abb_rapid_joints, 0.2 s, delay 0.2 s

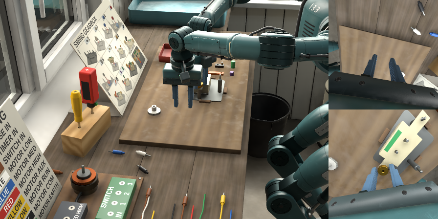R joints 91 0 -96 72 93 -84 114, 470 71 81, 0 0 -100, -67 -75 0, 31. L joints 118 50 -124 92 -72 79 125, 491 305 143, -1 0 -100, 100 0 -1, 32. Torso joints 292. Base. Camera 288 1635 973, 16 -83 -54, -98 -18 -2
T_ROB_R: MoveAbsJ [90.6,-0.3,-96.2,72.0,92.7,-84.1,113.9], vmax, fine, tool0;
T_ROB_R: g_MoveTo 31.2;
T_ROB_L: MoveAbsJ [118.1,50.3,-124.0,92.4,-72.4,79.0,124.8], vmax, fine, tool0;
T_ROB_L: g_MoveTo 32.0;
Set_torso [292.0];
Set_base [0.0,0.0,0.0];

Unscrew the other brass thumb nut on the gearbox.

T_ROB_R: MoveAbsJ [90.4,-0.2,-96.2,72.3,92.3,-84.0,160.6], vmax, fine, tool0;
T_ROB_R: g_MoveTo 0.2;
T_ROB_L: MoveAbsJ [117.9,50.3,-124.1,92.4,-72.5,78.7,124.8], vmax, fine, tool0;
Set_torso [294.1];
Set_base [0.0,0.1,0.0];
